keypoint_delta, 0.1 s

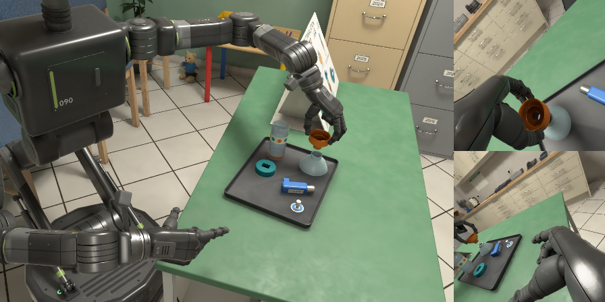R -17 627 570, 39 34 85, 91 0 -42, 72, tips 15 -12 123, 15 105 124, 6 44 75, -10 40 67, -22 39 60. L 298 608 887, -1 100 0, -88 0 47, 51, tips 15 -13 124, 24 -79 125, 7 -80 125, -10 -42 56, -22 -41 51. Base. Camera 729, 4 61 79, 100 -6 0

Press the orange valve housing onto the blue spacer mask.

R500500500504500498496500502t500500500i500500501m500500500r500500500l500500500 L500510501514500490490499509t501473495i499513498m500514497r500500500l501501501 B500500500
